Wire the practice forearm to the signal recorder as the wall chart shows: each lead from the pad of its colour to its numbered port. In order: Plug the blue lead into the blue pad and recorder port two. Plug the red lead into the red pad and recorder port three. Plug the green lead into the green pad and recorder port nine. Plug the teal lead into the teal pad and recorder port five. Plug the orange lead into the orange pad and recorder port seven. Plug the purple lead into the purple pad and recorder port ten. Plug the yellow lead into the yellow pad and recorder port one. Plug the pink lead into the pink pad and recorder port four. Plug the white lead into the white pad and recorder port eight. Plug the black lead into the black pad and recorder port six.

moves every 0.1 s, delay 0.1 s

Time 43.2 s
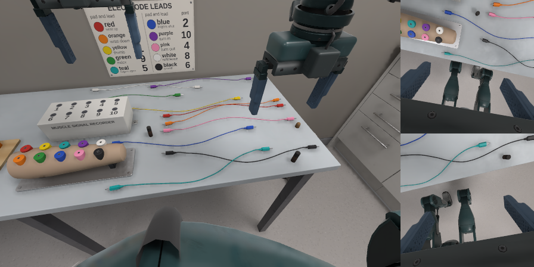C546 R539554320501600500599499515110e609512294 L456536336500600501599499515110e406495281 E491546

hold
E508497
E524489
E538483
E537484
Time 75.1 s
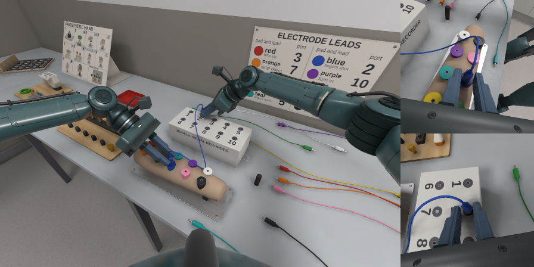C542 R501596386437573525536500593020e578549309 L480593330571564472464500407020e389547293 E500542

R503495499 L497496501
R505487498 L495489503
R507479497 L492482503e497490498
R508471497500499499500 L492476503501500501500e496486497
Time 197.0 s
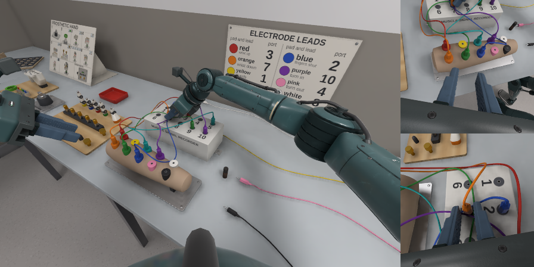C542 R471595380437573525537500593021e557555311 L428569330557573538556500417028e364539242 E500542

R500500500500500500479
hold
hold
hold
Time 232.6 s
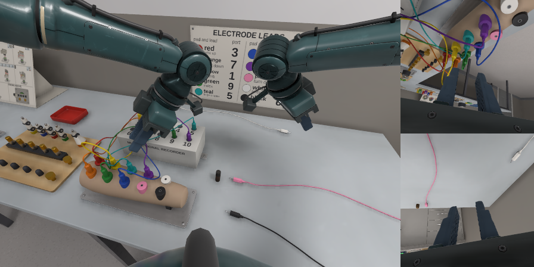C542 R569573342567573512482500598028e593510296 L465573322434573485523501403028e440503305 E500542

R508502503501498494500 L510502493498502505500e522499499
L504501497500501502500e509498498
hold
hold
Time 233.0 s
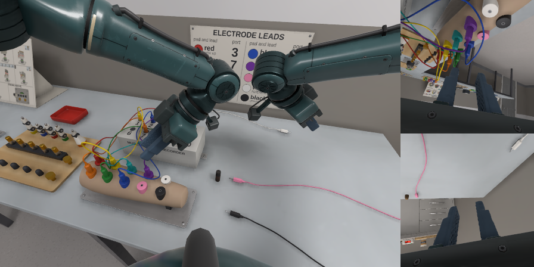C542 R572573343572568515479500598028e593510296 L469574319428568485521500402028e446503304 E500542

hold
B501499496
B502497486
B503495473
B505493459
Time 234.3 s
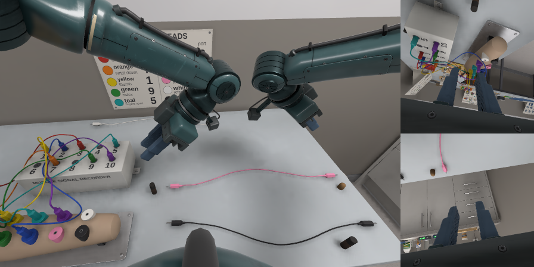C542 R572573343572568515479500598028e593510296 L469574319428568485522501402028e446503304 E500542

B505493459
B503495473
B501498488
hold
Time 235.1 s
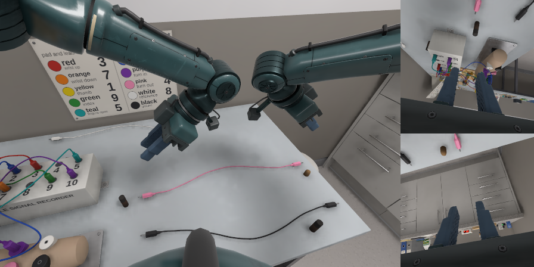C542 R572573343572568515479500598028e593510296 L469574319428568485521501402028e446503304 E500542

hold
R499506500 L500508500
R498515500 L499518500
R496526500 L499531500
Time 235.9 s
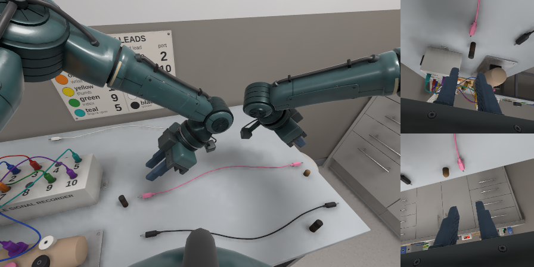C542 R570591343572568516478500598028e590518301 L468595319428568484522500402028e449513309 E500542

R497534500 L499538499500500499500e506525506
R498524500 L500526500
R499514500 L500515500
R500506499 L500507500
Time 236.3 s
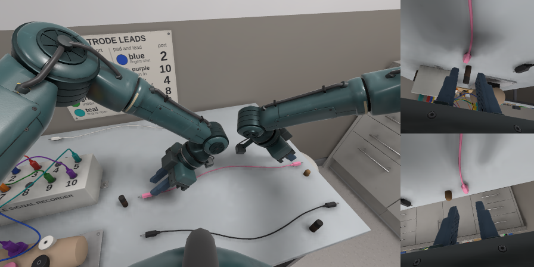C542 R569604343572568516478500598028e586526305 L468610319429568484523500403028e452524312 E500542

L500502500
R500500500
hold
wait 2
R506503501 L498502500
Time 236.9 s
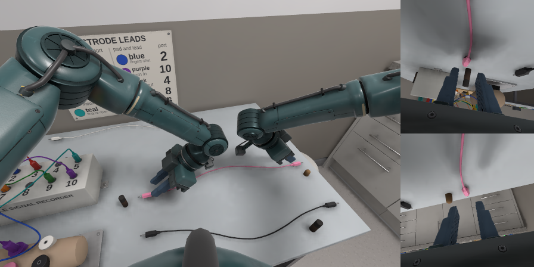C542 R569605343571568516478500598028e586527305 L468611319429568484522500403028e452525312 E500542

R512507502500499500494 L496505500499500500494
R515512502 L495507500
R516516503 L494507501
R516517504e511516497 L493507500
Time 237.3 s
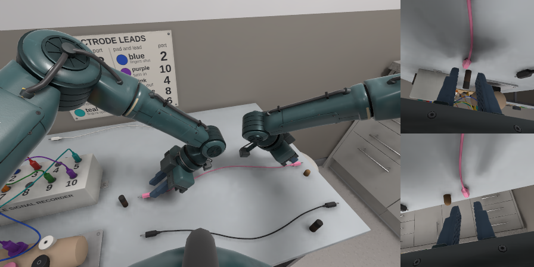C542 R573608343571568516477500597022e589529304 L467612319429568483523499403028e451526312 E500542

R515516503e511516496 L493508499e493507502
R512514502501500500500e509513497 L493509499e491510502
R509511502e506511497 L493510498e490510502
R505507501e503509498 L495507498e495509502
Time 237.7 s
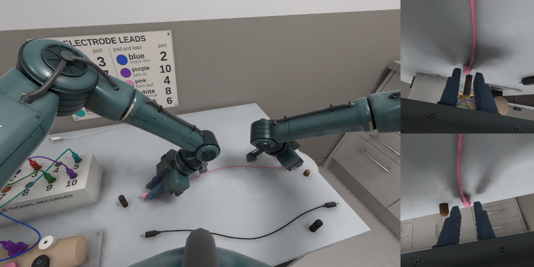C542 R579615345571568517477500597022e593535303 L464616319429568483522499403022e448529313 E500542

R502505500e503508499 L498505499e499506501
Re502504499 L499503500
hold
R500500500500500500478 L500501500500500500479
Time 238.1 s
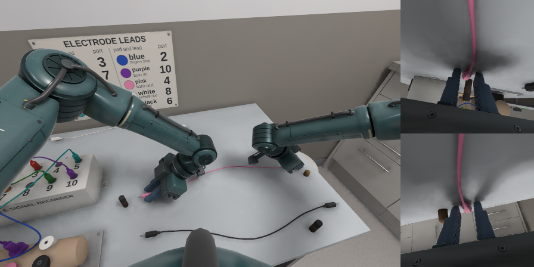C542 R580618345571568517477500597022e594538302 L462619318429568483523500403021e447532313 E500542

hold
hold
hold
hold
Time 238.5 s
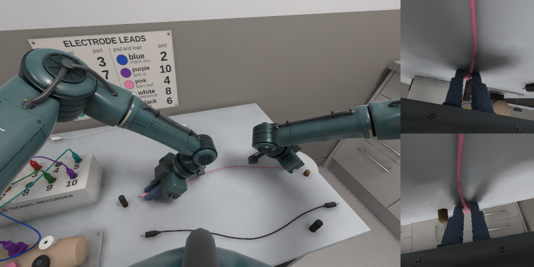C542 R580617345571568517477500597013e594538302 L462618318428568484522500403013e447532313 E500542

hold
R499495500 L500496500
R498489500 L501489500
R496479499500501501500 L501479502500499499500
R492471498499501502500 L501471503500499498500
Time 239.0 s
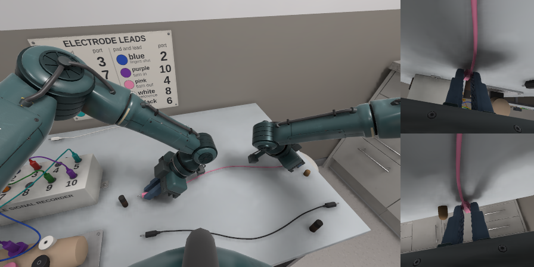C542 R580615345571568517477500597013e595537302 L462616318429568483522500403013e446531313 E500542

R483466496498502505500 L497466508501498495500e482473495
R476464493498504509500 L492464512503496491500e473469492
R469462491498505513500 L487462515504494488500e462468488
R465461489497506515500 L484461517504494486500
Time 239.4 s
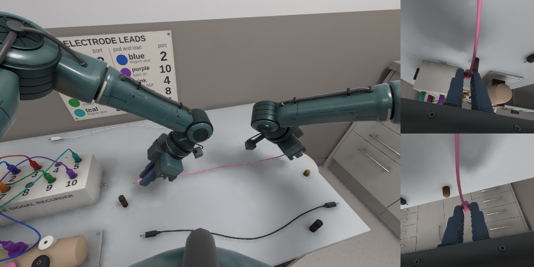C542 R573601343566574513480500598013e596529300 L461602322435574483526500403013e438519311 E500542

R462461489497506515500 L483461519504494485500
R461461489498506516500 L483461520505493485500
R462462488498506516500e497485498 L483462519506493486500
R463464488498506516500e496485498 L483464519506493486500
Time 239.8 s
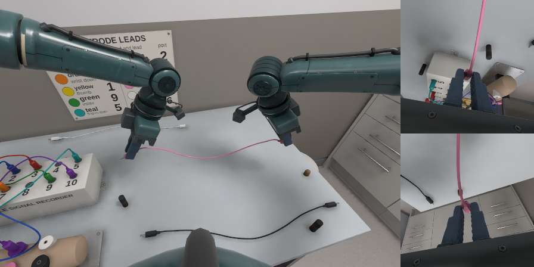C542 R557584338548588506489499599013e596523299 L454584330456588483535499406013e419509304 E500542

R461470489499506516500e495490500 L483470520507493486500
R460476489499507517500e495494501 L482477520507493485500
R460483488499507518500e497497501 L482484520507493485500
R459488487500507518500e498500501 L482489521508493485500
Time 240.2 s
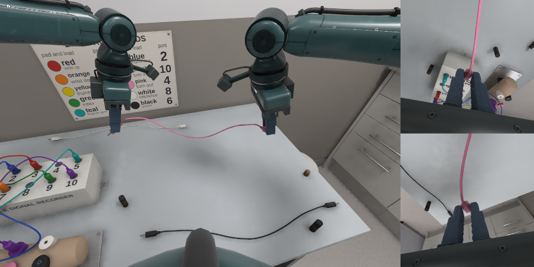C542 R540570333525597501499499600013e594518299 L446571339478597489545499410013e404506295 E500542

R458491487500506518500e497502502 L482492521509493485500
R458492487501506518500 L482493521510493485500
R458492487501507518500 L482493521510493486500
R458492487501507518500 L482493522510493486500
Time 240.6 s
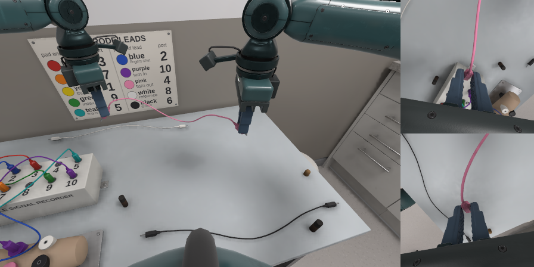C542 R521566327498600501509499600013e593518300 L438566348502600501554499416013e392510288 E500542

R459492487502506518500 L482493522511493486500e481509483
R459491487503506518500 L482492521511493486500
R458491487503507518500e495501503 L481492521512493486500
R457491487504507517500e494498503 L482493521512493486500
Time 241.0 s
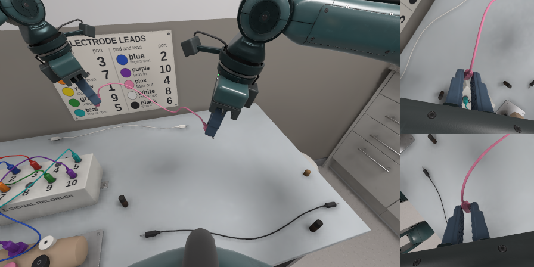C542 R503562321472596505519500598013e592520301 L430563358523596517562499422013e384515281 E500542

R458491487505507517500 L482493521512492487500
R458491487505506518500 L482492521512492488500
R461492488504506517500 L483493520512493488500
R464493489504505515500 L484494519512494489500
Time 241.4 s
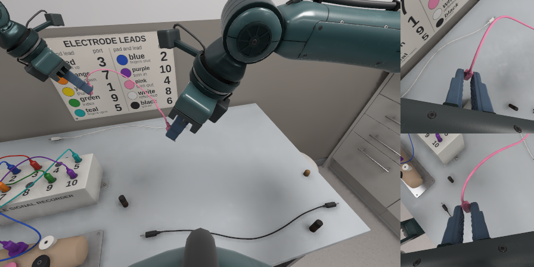C542 R484559316449585516529500596013e588520303 L422560367538585537571499429013e378521276 E500542

R473494492504504511500 L488495514509495493500
R483496494503503507500 L492496508505497496500
R492498497501501504500e496496500 L497498504502499498500
Re500497499 L499500502501500499500
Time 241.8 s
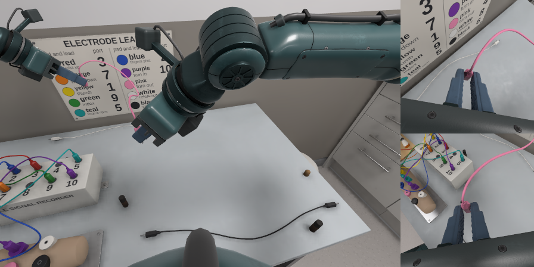C542 R471557312437574524536500593013e582520305 L416557373544574551576500435013e375525273 E500542

hold
hold
hold
hold
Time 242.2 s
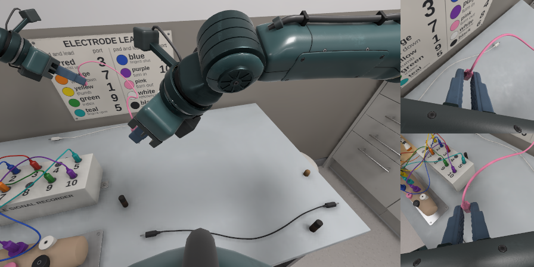C542 R471556312436573524535500594013e582519305 L416557374545573551576500435013e375525273 E500542

B497501505
B489504518
B479508535
L498498497 B470511550
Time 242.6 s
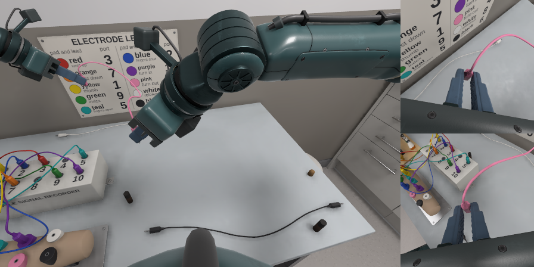C542 R471556312436573524535501594013e583519305 L416557373545574551576500435013e376525275 E500542

B464513560
L500499499 B463513561
B467512555
B475509543
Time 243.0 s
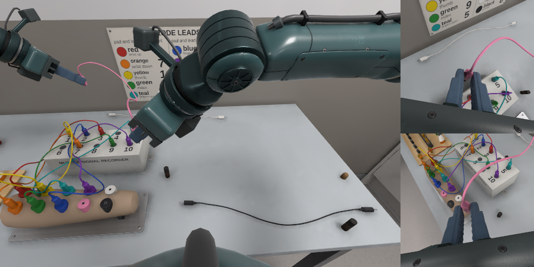C542 R471556312436573524535500593013e585519305 L416557373545573551576499435013e377525277 E500542

B485506526
hold
hold
hold
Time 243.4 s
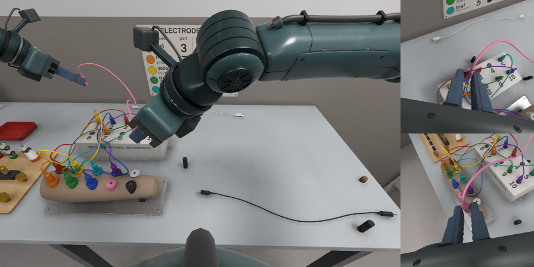C542 R471556312436573524536500593013e582519305 L416557373545573551576500434013e375525273 E500542

hold
hold
hold
hold
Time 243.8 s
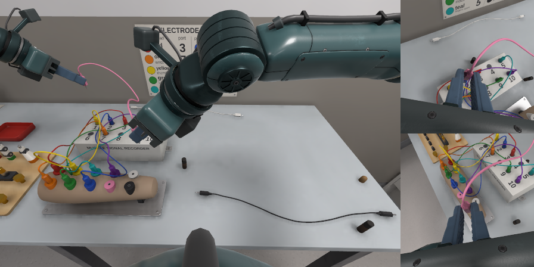C542 R471556312436573524535500593013e582519305 L416557373545573551576500435013e375525273 E500542

hold
hold
hold
hold
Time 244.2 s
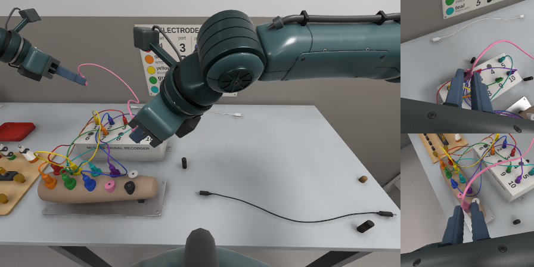C542 R471556312436573524535500593013e582519305 L416557373545573551576500435013e375525273 E500542

R494504500 L506505500
R487509500 L514510500
R478517501 L525518501
R470523501 L535525501
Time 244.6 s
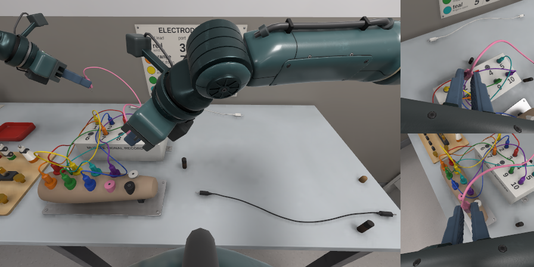C542 R467559312436573524536500593013e579520306 L420560374545573551576500435013e375525273 E500542

R464527501 L541529500
R462528501500501500500 L542531500e510499516
R465529501 L540532500501501500500e512498518
R471530501 L534530500
